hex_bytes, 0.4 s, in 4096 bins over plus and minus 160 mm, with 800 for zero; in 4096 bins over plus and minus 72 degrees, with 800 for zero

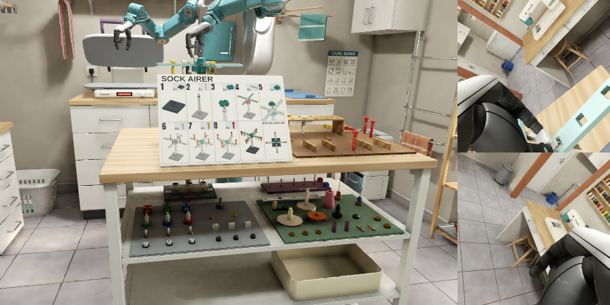R -547 -27 1863, -3 100 -4, -59 -5 -81, 27, tips 15 18 124, 15 76 125, 6 44 75. L -145 0 1546, 4 97 -22, 89 7 45, 7, tips 14 -30 125, 16 -61 126, 7 -44 67. Base. Camera 1208, 1 27 96, 100 -2 0

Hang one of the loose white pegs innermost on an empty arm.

800800800800800800B848008008008008008008008008008238068B28057FB7F5FFF800800800800800800800800800800800800
